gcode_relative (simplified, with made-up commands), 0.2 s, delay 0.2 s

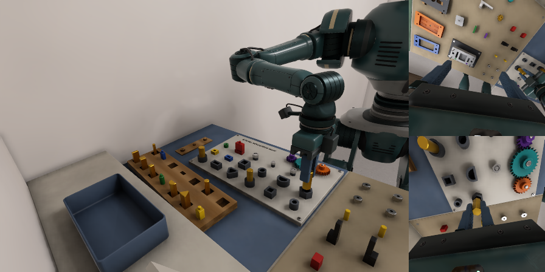R 465 -176 77, 1 -1 -100, -97 23 -1, 17. L 523 97 271, 0 0 -100, 0 -100 0, 110. Base. Camera 959 -110 420, -72 -53 -44, -56 83 -8

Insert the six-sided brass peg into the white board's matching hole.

T1 G91 G1 X0.1 Y0.1 Z-2.7 A0.2 B0.5 C0.0 S8.9
